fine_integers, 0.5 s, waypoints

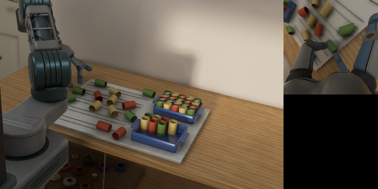R 575 123 60, -4 -57 -82, 6 82 -57, 32, tips 0 -25 157, 124 0 138, 0 25 157, -124 0 138. Base. Camera -736 -620 764, 85 29 -44, 37 -93 9
57494,12340,5990,-1089,-29759,9336,3156,0,-2529,15720,12386,0,13795,0,2527,15741,-12394,0,13822,0,0,0

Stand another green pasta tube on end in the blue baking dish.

57391,10944,4740,-1080,-29773,9302,3017,0,-2331,15719,12393,0,13787,0,2281,15739,-12340,0,13882,-2,0,3
